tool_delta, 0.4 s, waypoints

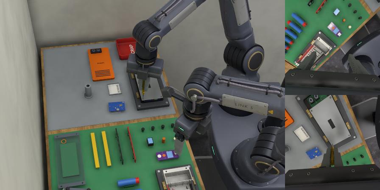R 47 979 918, 0 100 0, 97 0 -23, 7. L 170 913 656, 0 100 0, 65 0 76, 88. Base. Camera 1069, 3 74 67, 100 -4 0

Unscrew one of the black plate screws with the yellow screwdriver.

R499499503500500384497 L500500500 B500500500
